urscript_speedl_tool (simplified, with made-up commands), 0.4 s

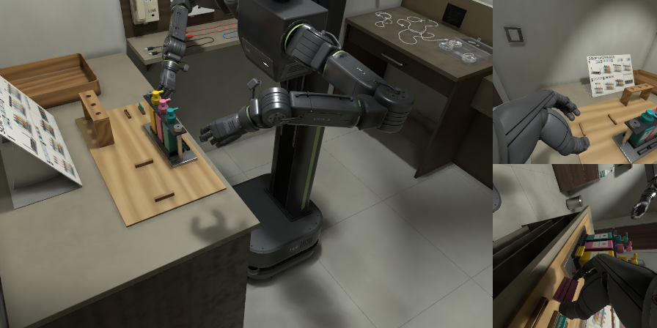R -282 836 1284, -54 81 -24, 40 0 -91, 26, tips 13 13 105, 13 65 106, 5 37 54, -8 35 49, -18 34 44. L -56 638 837, -34 76 56, 85 0 52, 36, tips 12 -15 104, 20 -63 106, 5 -63 106, -9 -34 56, -18 -33 50. Base. Camera 1698, 3 66 75, 100 -4 0

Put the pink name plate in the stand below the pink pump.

right: speedl(in_tool([-0.009, -0.022, 0.005, 0.28, 0.55, 0.55]), a=5)
right: rq_move(220)
right: set_thumb([0.000, 0.000, 0.000])
right: set_index([0.000, 0.000, 0.000])
right: set_middle([0.000, 0.000, 0.000])
right: set_ring([0.000, 0.000, 0.000])
right: set_little([0.000, 0.000, 0.000])
left: speedl(in_tool([0.000, 0.000, 0.000, 0.00, 0.00, 0.00]), a=5)
left: rq_move(142)
left: set_thumb([0.000, 0.000, 0.000])
left: set_index([0.000, 0.000, 0.000])
left: set_middle([0.000, 0.000, 0.000])
left: set_ring([0.000, 0.000, 0.000])
left: set_little([0.000, 0.000, 0.000])
set_base([0.000, 0.000, 0.000])
